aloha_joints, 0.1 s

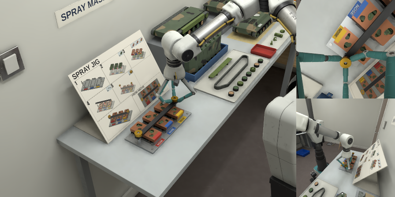R joints 116 30 -123 109 101 -64 53, 580 -104 828, 0 0 -100, 95 31 0, 25, tips 0 -19 167, 16 10 166, -16 9 166. Torso joints 280. Base. Camera -201 721 1745, 60 -52 -61, -69 -72 -5
[2.028, 0.529, -2.152, 1.905, 1.755, -1.112, 0.924, 0.14, 0.000, -0.019, 0.167, 0.016, 0.010, 0.166, -0.016, 0.009, 0.166, 0.280, 0.000, 0.000, 0.000]

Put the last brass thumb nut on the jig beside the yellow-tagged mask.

[2.064, 0.508, -2.197, 1.903, 1.786, -1.075, 1.576, 0.06, 0.000, -0.015, 0.165, 0.010, 0.008, 0.164, -0.012, 0.006, 0.164, 0.279, 0.000, 0.000, 0.000]
